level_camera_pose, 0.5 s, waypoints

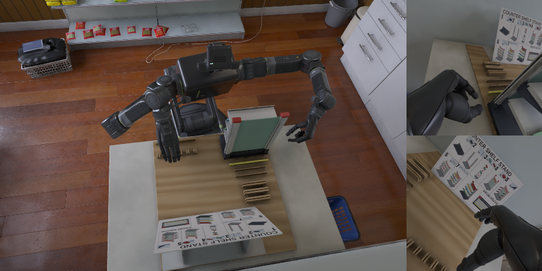R -81 945 466, 0 100 0, 32 0 -95, 96, tips 15 -12 123, 21 106 124, 4 106 125, -13 107 122, -28 104 102. L 447 1041 573, -77 63 -10, -19 -8 98, 4, tips 15 -33 124, 16 -61 126, 6 -44 74, -10 -40 66, -21 -39 59. Base. Camera 1981, 4 88 48, 100 -4 0
R480736367500600500532500405096t500500500i500500500m500500500r500500500l500500500 L612760393423563490481492598004t500500500i500500500m500500500r500500500l500500500 B500500500

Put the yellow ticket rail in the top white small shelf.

L599773375424564492482491598003t499501500i499501500m501501499r500500499l501500499 B501500500
